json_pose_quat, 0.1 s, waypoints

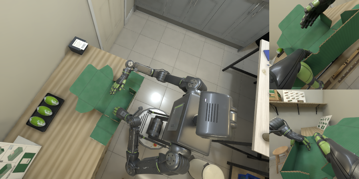R 470 -86 928, -45 60 -67, 55 77 32, 30, tips 56 104 74, 27 143 97, 4 153 102, -18 144 98, -40 123 85. L 415 65 862, 8 -2 -100, -97 24 -8, 96, tips 15 8 123, 21 -106 124, 4 -107 125, -13 -107 121, -28 -104 102. Base. Camera 348 190 1885, 5 -32 -94, -92 -39 9
{"right": {"position": [0.470, -0.086, 0.928], "rotation": [0.315, -0.220, -0.886, -0.258], "gripper": 0.030, "thumb": [0.056, 0.104, 0.074], "index": [0.027, 0.143, 0.097], "middle": [0.004, 0.153, 0.102], "ring": [-0.018, 0.144, 0.098], "little": [-0.040, 0.123, 0.085]}, "left": {"position": [0.415, 0.065, 0.862], "rotation": [0.025, -0.617, 0.786, -0.029], "gripper": 0.096, "thumb": [0.015, 0.008, 0.123], "index": [0.021, -0.106, 0.124], "middle": [0.004, -0.107, 0.125], "ring": [-0.013, -0.107, 0.121], "little": [-0.028, -0.104, 0.102]}, "base": [0.000, 0.000, 0.000]}

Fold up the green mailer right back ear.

{"right": {"position": [0.437, -0.090, 0.890], "rotation": [0.198, -0.132, -0.939, -0.249], "gripper": 0.029, "thumb": [0.056, 0.103, 0.075], "index": [0.027, 0.144, 0.096], "middle": [0.005, 0.154, 0.101], "ring": [-0.017, 0.145, 0.098]}, "left": {"position": [0.411, 0.067, 0.848], "rotation": [0.002, -0.617, 0.787, -0.003], "gripper": 0.095, "index": [0.021, -0.107, 0.124], "middle": [0.004, -0.100, 0.128], "little": [-0.028, -0.105, 0.102]}}
